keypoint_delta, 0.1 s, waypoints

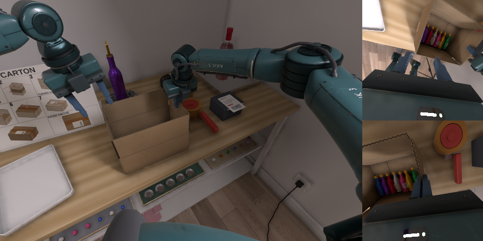R -13 427 535, -11 97 21, 89 0 46, 3. L -225 297 365, 13 99 9, 82 -16 55, 60. Base. Head -15 44. Camera 1336, 0 69 72, 100 0 0

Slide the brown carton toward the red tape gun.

R512500508505500502497500499 L499499499500500501499500502 B500500500 E502500
